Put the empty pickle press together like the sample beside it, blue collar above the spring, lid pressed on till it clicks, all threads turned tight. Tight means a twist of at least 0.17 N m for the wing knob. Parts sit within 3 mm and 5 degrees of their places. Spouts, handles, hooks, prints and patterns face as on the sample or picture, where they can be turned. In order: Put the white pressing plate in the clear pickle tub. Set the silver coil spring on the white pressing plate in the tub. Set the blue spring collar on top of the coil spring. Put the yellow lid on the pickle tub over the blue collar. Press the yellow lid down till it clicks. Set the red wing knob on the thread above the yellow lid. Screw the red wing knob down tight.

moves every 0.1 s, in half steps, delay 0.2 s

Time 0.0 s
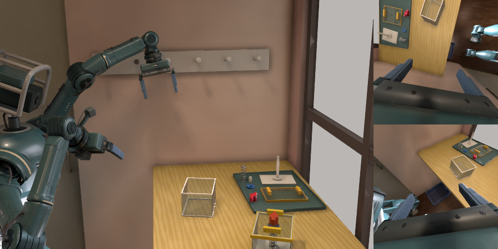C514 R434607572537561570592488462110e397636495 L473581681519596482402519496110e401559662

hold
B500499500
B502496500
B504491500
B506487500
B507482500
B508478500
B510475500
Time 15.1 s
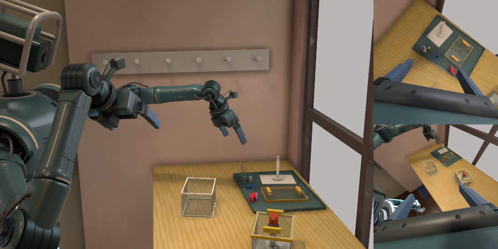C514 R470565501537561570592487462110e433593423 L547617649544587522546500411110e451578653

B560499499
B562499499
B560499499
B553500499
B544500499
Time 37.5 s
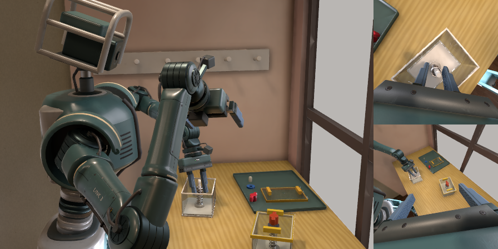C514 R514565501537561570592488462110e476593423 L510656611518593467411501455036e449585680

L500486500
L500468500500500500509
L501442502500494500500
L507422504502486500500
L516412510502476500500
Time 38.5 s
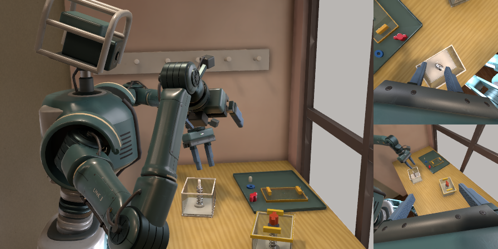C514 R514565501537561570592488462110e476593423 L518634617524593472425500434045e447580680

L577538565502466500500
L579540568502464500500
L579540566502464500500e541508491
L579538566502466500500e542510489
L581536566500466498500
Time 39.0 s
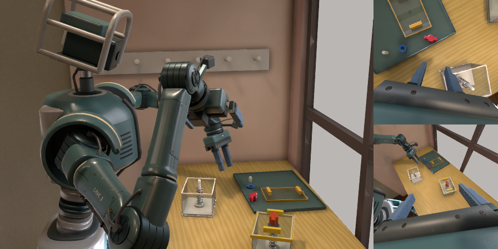C514 R514565501537561570592488462110e476593423 L540644636531593482451500413045e455584679

L577538567500466500500
L572536562502468500500
L563530554502474500500
L545522537502484500500
L528514523
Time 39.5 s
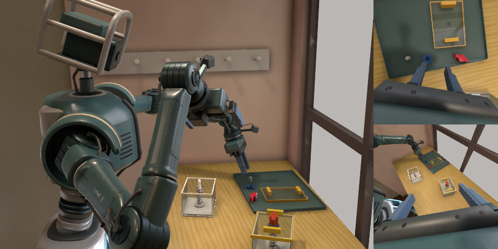C514 R514565501537561570592488462110e476593423 L558651650534594491474500403045e467588674

L512506511500498498500
hold
L500500500
hold
L500502498500498500500
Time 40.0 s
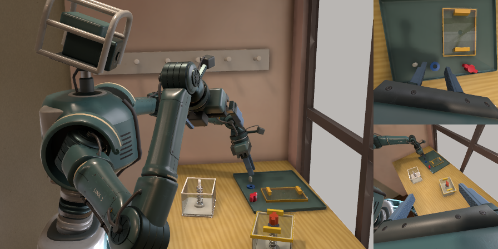C514 R514565501537561570592488462110e476593423 L561653653535593492477500403045e470589673

L501512496500492500500
L501524496500484500500
L500534498502478500500
L500540500502476500500
L500544500500484500500
L500542500
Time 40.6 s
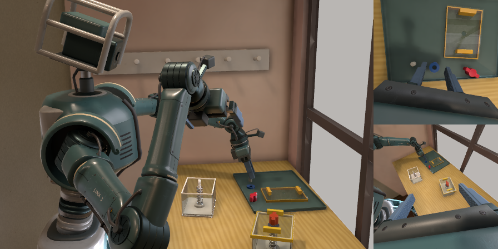C514 R514565501537561570592488462110e476593423 L562659653535594497489501401045e471591671

L500534500
L500524500
hold
L498504500
hold
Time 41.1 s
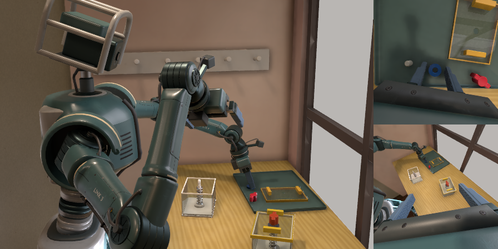C514 R514565501537561570592488462110e476593423 L562668653535594498494500400045e472594670

L500500500500500500481
hold
hold
hold
hold
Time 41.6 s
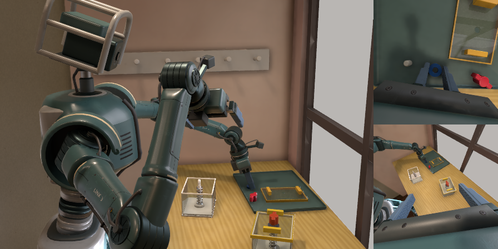C514 R514565501537561570592488462110e476593423 L562668653535593498494500400030e472594670

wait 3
L500484500
L498468500500502500500
L487448493500508500500
L473436482500518500500
L460434470500528500500
L449444463500534502500
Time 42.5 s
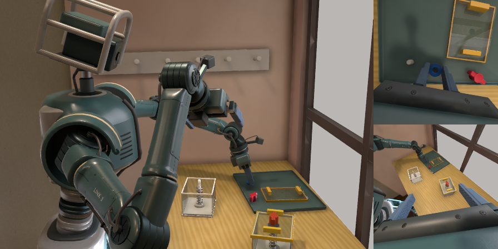C514 R514565501537561570592488462110e476593423 L560660651536593497490501400030e469591673

L442454460500538502500
L438460457500538500500
L435466454500538500500
L433470454500538502500
L433474454500540502500
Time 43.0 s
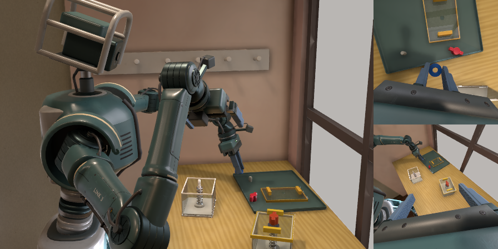C514 R514565501537561570592488462110e476593423 L544646640533593486457502410030e457585678

L431474453500540500500
L429476453500538500500
L429478453500538502500
L429482451500538502500
L431484453500538502500
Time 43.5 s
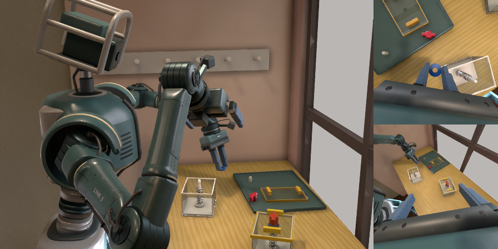C514 R514565501537561570592488462110e476593423 L525639628525594476428502431030e447582680

L428488455500536502500
L434492456500532502500
L450502466498522500500
L470510481498512500500
L486510491
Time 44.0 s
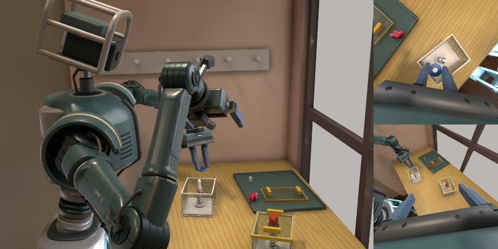C514 R514565501537561570592488462110e476593423 L509637618517594471412502453030e441579681

L497504497
hold
hold
L503500495
L507502489
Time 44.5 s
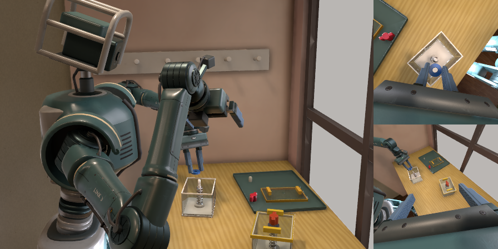C514 R514565501537561570592488462110e476593423 L506638616517594469410501456030e440579681

L510504484
L513506480
L511508480500500502500
L508508485
L504510491
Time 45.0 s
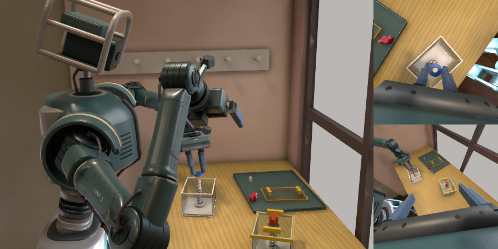C514 R514565501537561570592488462110e476593423 L509639612516594469410501456030e446582681

L503512497
L500516498
L500518500
L500520500
L500520500e504498501
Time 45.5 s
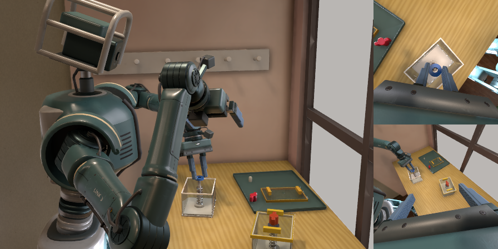C514 R514565501537561570592488462110e476593423 L509643611516594469410501456030e448583680

L500522500e504498499
L502520500
L498522500
L500518500
hold
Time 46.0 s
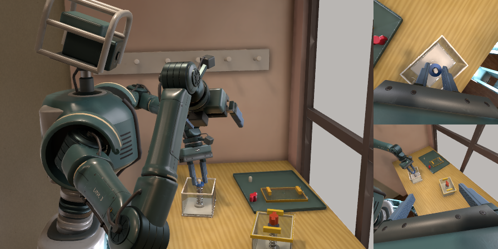C514 R514565501537561570592488462110e476593423 L509649610516594469410501456030e449583680

hold
hold
L500502500500500500515
hold
hold
hold
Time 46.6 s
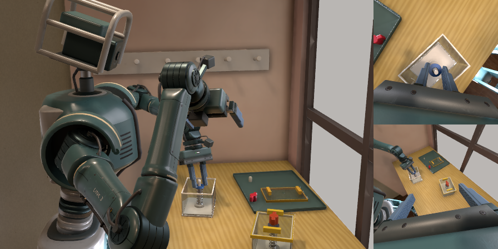C514 R514565501537561570592488462110e476593423 L509650611516594469410501456035e449584680

hold
hold
L500490500
L502474500
L511456505500494500517
L530444511500484500500
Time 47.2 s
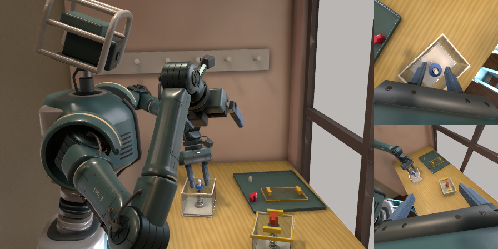C514 R514565501537561570592488462110e476593423 L510648611516594469410501456045e449583680

L552450516500472500500
L567472522500464500500
L576494526500462500500
L578508526500460500500
L578516526500460500500e544508488
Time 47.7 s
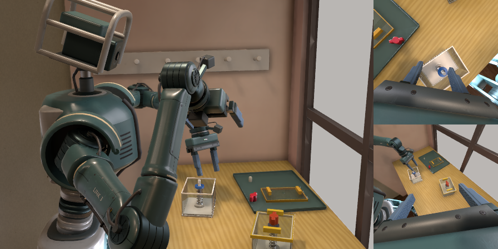C514 R514565501537561570592488462110e476593423 L523638615523594474424501435062e454583679

L576520526500460500500e544506486
L576520528500460498500
L576522528500460498500
L576522528500460498500
L576520526500462500500
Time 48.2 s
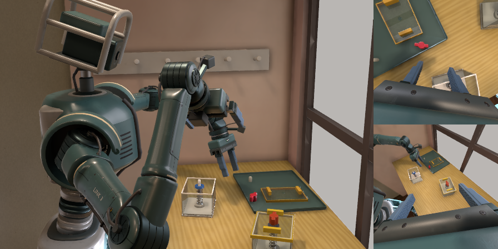C514 R514565501537561570592488462110e476593423 L541642621530594482449500414062e466586675

L574520527500462500500
L574520527502460499500
L574520527502460499500
L574520527500462500500
L564518523500470500500
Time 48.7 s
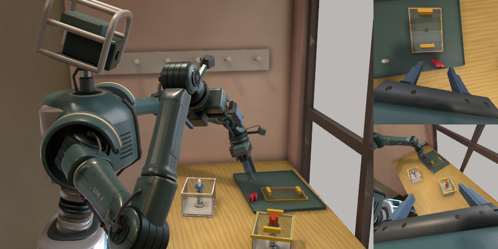C514 R514565501537561570592488462110e476593423 L563648629535594495486500401062e478590667

L547514517500482498500
L528508511
hold
L502500500500500500500
hold
